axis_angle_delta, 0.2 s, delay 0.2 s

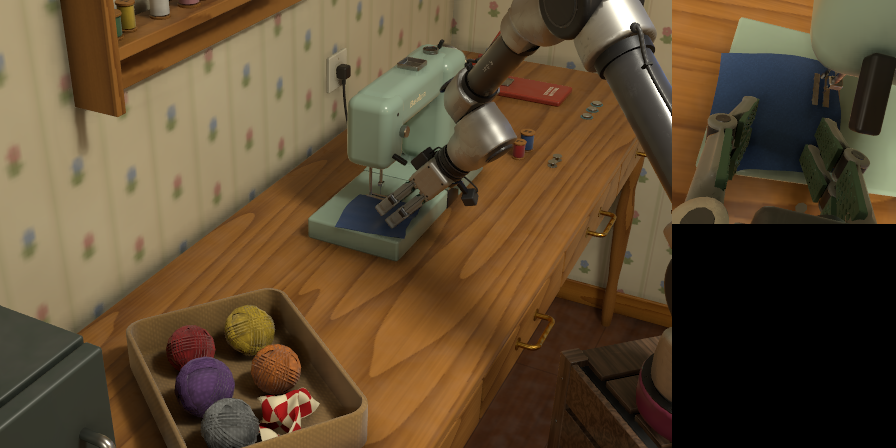R 434 -767 835, 43 -50 -75, -77 -64 -1, 58. Camera 995 694 1678, -25 -83 -49, -96 29 0

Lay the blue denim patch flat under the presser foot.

position: -1.7 -2.5 0.0; rotation: -0.75 -0.56 0.36 8.5; gripper: 5.6
